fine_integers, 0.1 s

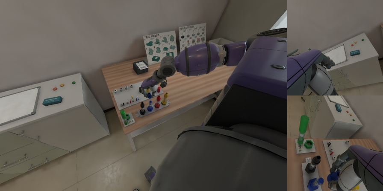R 345 -348 128, -15 -8 -99, 89 43 -17, 16, tips 14 30 124, 24 61 125, 7 62 125, -11 43 55. L 446 265 445, 0 0 -100, -100 0 0, 96, tips 15 12 123, 21 -106 124, 4 -106 125, -13 -107 122. Base. Head -45 50. Camera 102 -54 578, 45 -45 -77, -71 -71 0
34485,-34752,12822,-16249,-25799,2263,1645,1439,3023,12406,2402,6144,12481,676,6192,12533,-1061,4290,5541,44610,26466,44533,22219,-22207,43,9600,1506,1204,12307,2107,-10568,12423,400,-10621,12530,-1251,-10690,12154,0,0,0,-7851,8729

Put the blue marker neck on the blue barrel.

33022,-33670,11990,-16314,-25530,2371,183,1618,4850,11816,2243,5348,12206,611,5178,12121,-1023,4259,5574,44651,26455,44522,22222,-22210,41,9600,1506,1204,12307,2107,-10568,12423,400,-10621,12530,-1251,-10690,12154,2,1,1,-7848,8729
